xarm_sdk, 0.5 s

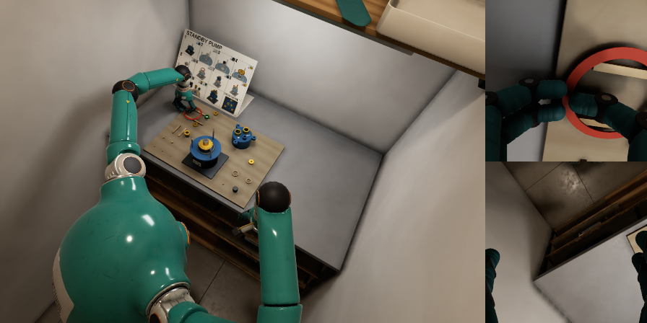R 325 -180 358, 0 0 -100, 0 100 0, 126, tips 0 -75 146, 12 74 147, -12 74 147. L 453 648 18, 0 -1 -100, 60 -80 1, 1, tips 0 11 129, 12 -7 130, -12 -8 130. Base. Camera 72 -377 1145, 36 45 -82, 87 -49 11
right.set_servo_cartesian([325.1, -180.3, 358.4, 180.0, 0.0, 180.0])
right.set_gripper_position(850)
right.move_thumb(0.0, -74.9, 145.6)
right.move_index(11.5, 73.6, 146.7)
right.move_middle(-11.5, 73.6, 146.7)
left.set_servo_cartesian([453.0, 647.6, 17.6, 179.6, 0.1, 36.9])
left.set_gripper_position(9)
left.move_thumb(0.0, 10.9, 129.0)
left.move_index(11.5, -7.5, 130.4)
left.move_middle(-11.5, -7.6, 130.4)
base.move(0.0, 0.0, 0.0)

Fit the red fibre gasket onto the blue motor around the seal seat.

left.set_servo_cartesian([452.9, 647.5, 41.1, 179.6, 0.1, 36.9])
left.set_gripper_position(0)
left.move_thumb(0.0, 6.8, 127.5)
left.move_index(11.5, -3.6, 129.2)
left.move_middle(-11.5, -3.7, 129.1)
base.move(-0.1, 0.0, 0.0)
